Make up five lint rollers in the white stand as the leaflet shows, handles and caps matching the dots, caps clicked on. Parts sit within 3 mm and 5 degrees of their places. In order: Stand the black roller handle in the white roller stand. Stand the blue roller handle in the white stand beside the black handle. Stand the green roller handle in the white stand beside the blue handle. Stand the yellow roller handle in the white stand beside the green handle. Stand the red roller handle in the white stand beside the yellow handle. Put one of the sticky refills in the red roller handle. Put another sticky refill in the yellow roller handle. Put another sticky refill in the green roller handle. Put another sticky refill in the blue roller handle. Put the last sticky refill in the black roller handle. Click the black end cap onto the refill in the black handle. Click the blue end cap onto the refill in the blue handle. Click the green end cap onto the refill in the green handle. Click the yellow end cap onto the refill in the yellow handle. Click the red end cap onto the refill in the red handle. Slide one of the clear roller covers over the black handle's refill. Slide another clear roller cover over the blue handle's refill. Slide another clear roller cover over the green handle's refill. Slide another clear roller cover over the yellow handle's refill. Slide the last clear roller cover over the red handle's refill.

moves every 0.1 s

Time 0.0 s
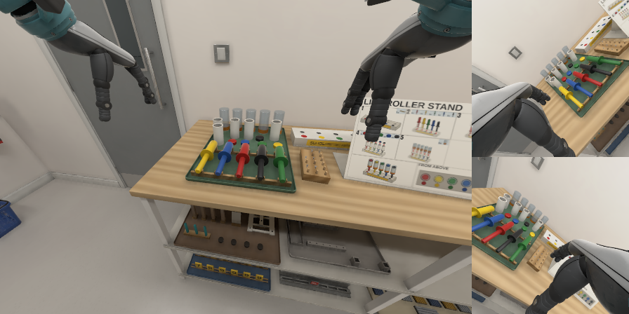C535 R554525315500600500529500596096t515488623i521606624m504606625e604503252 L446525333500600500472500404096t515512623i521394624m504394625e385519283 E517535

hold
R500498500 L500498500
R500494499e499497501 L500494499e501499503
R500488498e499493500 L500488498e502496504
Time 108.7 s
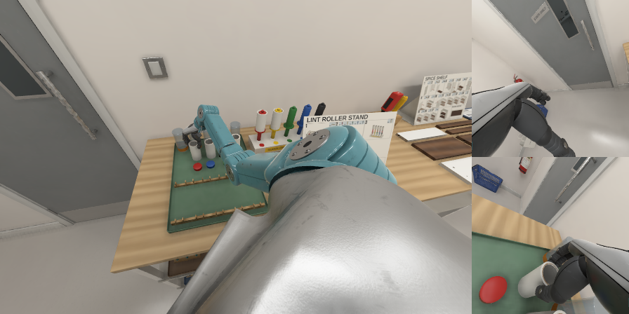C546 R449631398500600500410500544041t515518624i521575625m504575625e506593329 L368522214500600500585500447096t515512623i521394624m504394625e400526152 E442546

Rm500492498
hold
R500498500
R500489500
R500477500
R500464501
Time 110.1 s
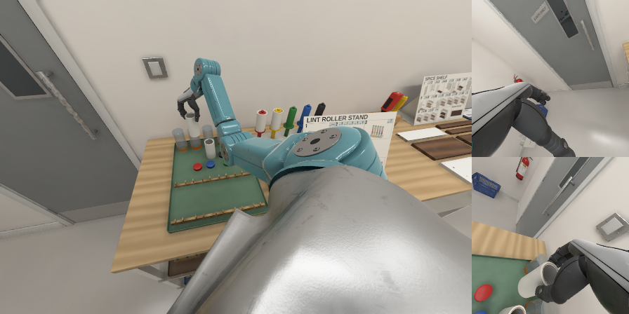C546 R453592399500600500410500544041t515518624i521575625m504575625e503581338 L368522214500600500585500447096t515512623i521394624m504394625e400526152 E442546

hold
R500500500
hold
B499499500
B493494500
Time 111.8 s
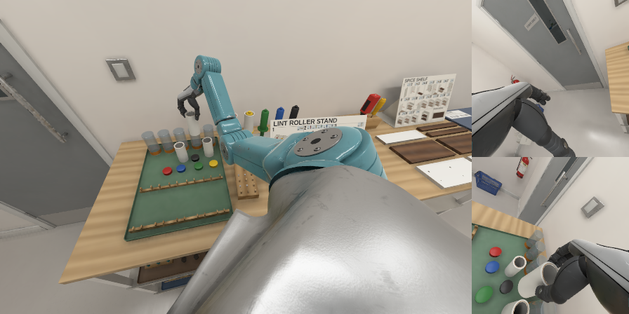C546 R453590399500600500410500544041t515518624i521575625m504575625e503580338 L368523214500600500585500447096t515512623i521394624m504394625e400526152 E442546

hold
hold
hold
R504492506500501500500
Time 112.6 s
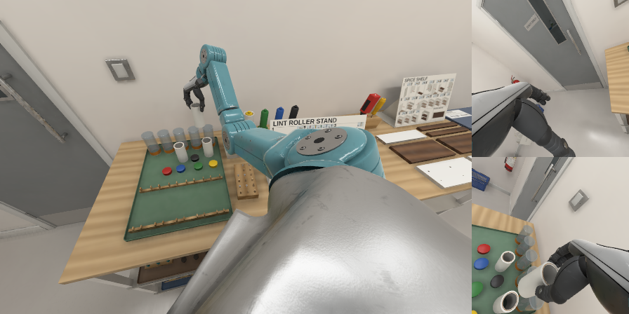C546 R460583409500600500416500554041t515518624i521575625m504575625e504573343 L368522214500600500585500447096t515512623i521394624m504394625e400526152 E442546

R525489536501519500500
R526491536501519500500
R526492535500518500500
R528492533500518500500
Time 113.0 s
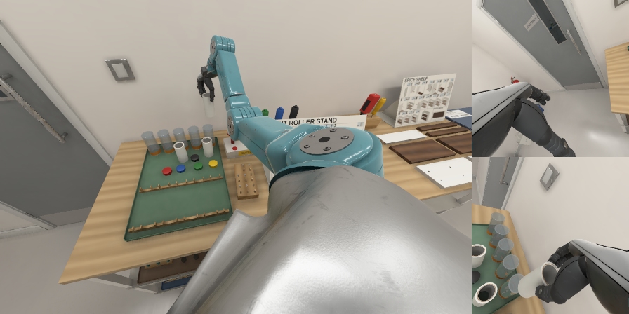C546 R469580422500600500432500573041t515518624i521575625m504575625e508565349 L368522214500600500585500447096t515512623i521394624m504394625e400526152 E442546

R531491531501519500500
R535491526501519499500
R538491521501518499500
R540491515501518500500
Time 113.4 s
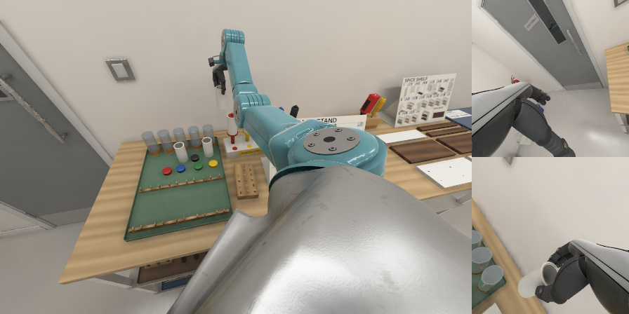C546 R485576436501600500457501590041t515518624i521575625m504575625e513558352 L368522214500600500585500447096t515512623i521394624m504394625e400526152 E442546

R542490509501519500500
R543491501500519500500
R543491495500518500500
R542492490500518499500
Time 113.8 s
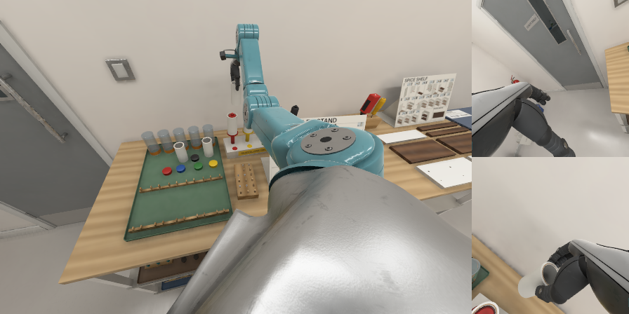C546 R503572437500600500483500598041t515518624i521575625m504575625e520561353 L368522214500600500585500447096t515512623i521394624m504394625e400526152 E442546

R542492487500519499500
R542493485500519500500
R541494484499518500500e511511497
R542495483499517499500
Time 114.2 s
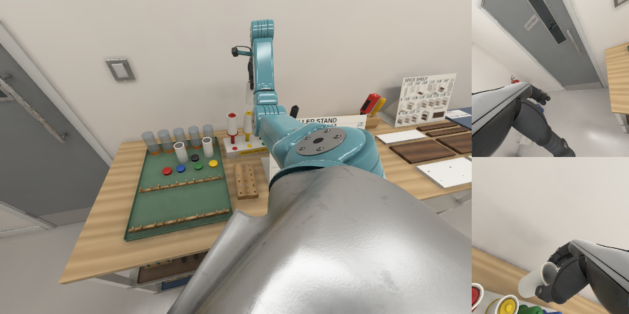C546 R521569431500600501510499599041t515518624i521575625m504575625e526567352 L368522214500600500585500447096t515512623i521394624m504394625e400526152 E442546

R541496483499516499500
R534501487499511499500
R523505491
R511505495
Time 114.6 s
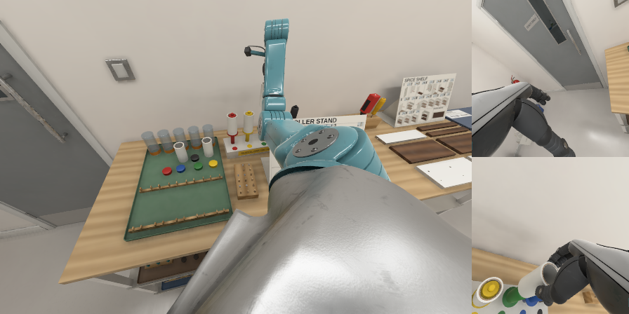C546 R535569425500600500526500597041t515518624i521575625m504575625e531571350 L368522214500600500585500447096t515512623i521394624m504394625e400526152 E442546

R503502498500500500500
R500500500
hold
R500501500
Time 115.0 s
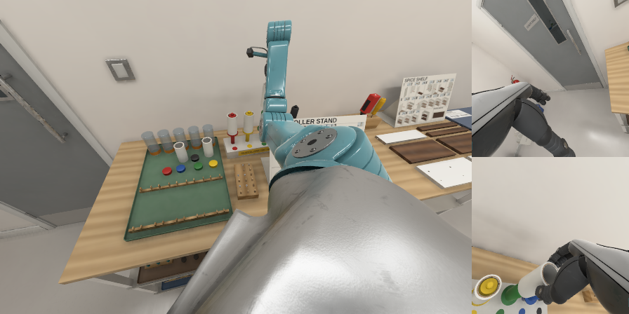C546 R536569425500600500526500597041t515518624i521575625m504575625e531571350 L368522214500600500585500447096t515512623i521394624m504394625e400526152 E442546

R500509500
R501518500499500500500
R501519501
R500517501
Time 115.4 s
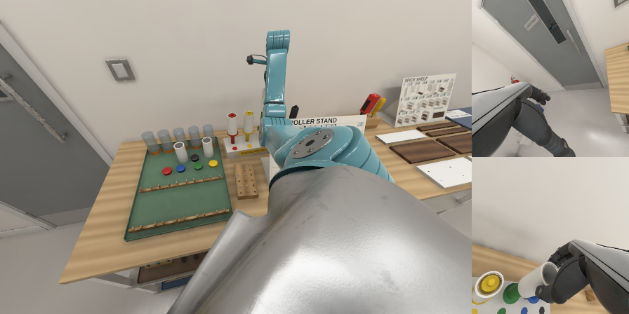C546 R537576425500600499526501597041t515518624i521575625m504575625e531575349 L368522214500600500585500447096t515512623i521394624m504394625e400526152 E442546

R500520500
R500525499t501525494m501491498
R500533499
R500538500
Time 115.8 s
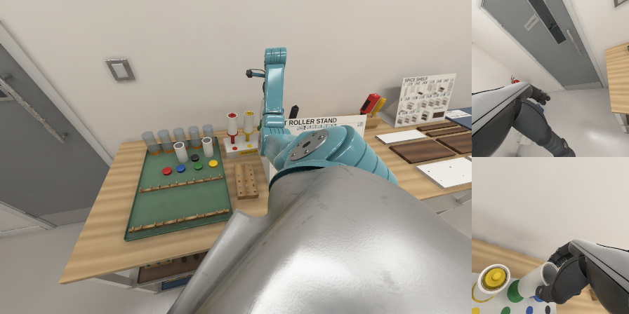C546 R537588425500600499526501597041t515518624i521575625m504575625e531581345 L368522214500600500585500447096t515512623i521394624m504394625e400526152 E442546

R500538500
R500533500
R500524499
R500515499
